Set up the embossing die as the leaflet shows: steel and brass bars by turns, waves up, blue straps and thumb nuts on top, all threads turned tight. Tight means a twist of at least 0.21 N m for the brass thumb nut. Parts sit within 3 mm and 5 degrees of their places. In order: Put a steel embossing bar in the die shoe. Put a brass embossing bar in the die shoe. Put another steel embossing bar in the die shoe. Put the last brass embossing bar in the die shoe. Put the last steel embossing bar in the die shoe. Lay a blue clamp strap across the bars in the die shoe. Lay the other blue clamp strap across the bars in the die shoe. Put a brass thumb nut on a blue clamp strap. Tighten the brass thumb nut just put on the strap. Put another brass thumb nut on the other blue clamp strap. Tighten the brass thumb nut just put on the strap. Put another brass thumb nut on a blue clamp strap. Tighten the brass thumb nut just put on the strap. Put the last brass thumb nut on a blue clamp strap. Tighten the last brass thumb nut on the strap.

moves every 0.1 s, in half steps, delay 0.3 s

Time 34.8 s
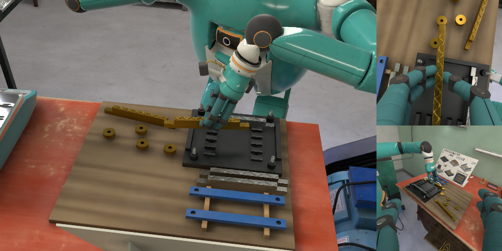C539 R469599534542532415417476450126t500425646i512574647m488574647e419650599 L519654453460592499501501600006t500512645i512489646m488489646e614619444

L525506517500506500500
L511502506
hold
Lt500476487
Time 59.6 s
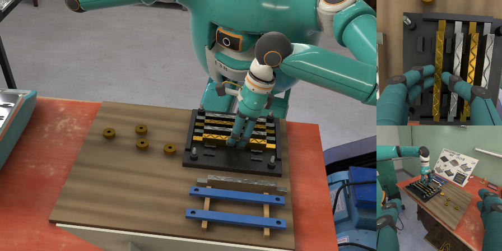C539 R469599534542532415417476450126t500425646i512574647m488574647e419650599 L533665451478598502511501599010t500512644i512484647m488485647e618627445

L501466474499500494500t500504500i500498500
L501482453498500491500
L502494433498500487500t500501501
L504500413498500481500
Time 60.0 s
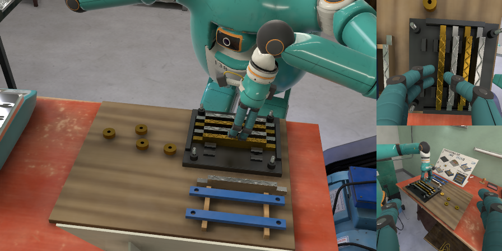C539 R469599534542532415417476450126t500425646i512574647m488574647e419650599 L533658450480598502512500599016t500516645i512484647m488483647e617623444

L502506409498500479500
L502512419497500483500e466474495
L503514437497500487500e478470498
L505510458498500491500
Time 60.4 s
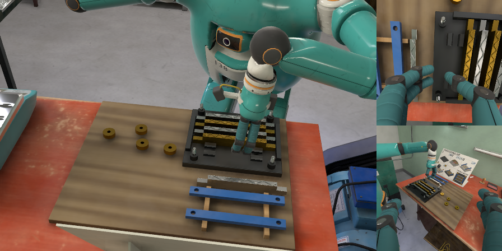C539 R469599534542532415417476450126t500425646i512574647m488574647e419650599 L534656434491600501512500599018t500518646i512483646m488482647e612620443

L502508478499500496500
L500504492
hold
hold
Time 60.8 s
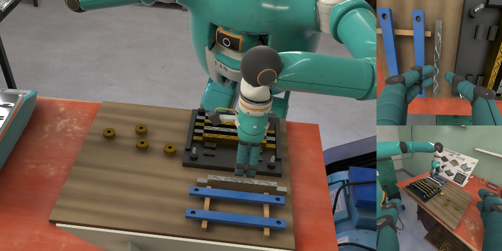C539 R469599534542532415417476450126t500425646i512574647m488574647e418650599 L535659422500600501512499599018t500518646i512483646m488482647e606616442

L500500500
L500508500
L500520500498500500500
L500530502
